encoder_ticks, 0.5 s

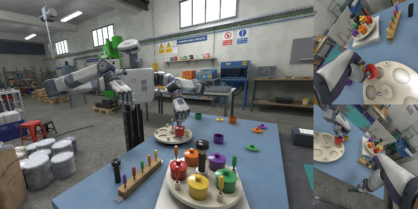R joints 89 65 -70 121 80 -75 33, 499 -220 238, 0 0 -100, 91 42 0, 47, tips 15 4 124, 15 89 125, 6 43 74, -10 40 66, -22 39 60. L joints 76 28 -77 102 48 -78 57, 588 33 118, 2 0 -100, -97 26 -2, 4, tips 15 -31 125, 16 -56 126, 6 -45 63, -11 -43 56, -22 -42 51. Torso joints 693. Base. Camera 1217 -420 416, -87 44 -23, 47 88 -5
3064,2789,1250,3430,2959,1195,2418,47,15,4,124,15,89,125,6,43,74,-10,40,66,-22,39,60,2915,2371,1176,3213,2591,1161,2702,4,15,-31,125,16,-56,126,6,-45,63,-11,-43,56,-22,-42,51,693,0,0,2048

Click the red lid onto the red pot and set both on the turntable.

3064,2789,1250,3430,2959,1195,2418,47,15,4,124,15,89,125,6,43,74,-10,40,66,-21,39,60,2904,2367,1171,3217,2579,1163,2711,0,16,-47,120,18,-41,120,6,-45,63,-11,-43,55,-22,-42,51,693,0,0,2048
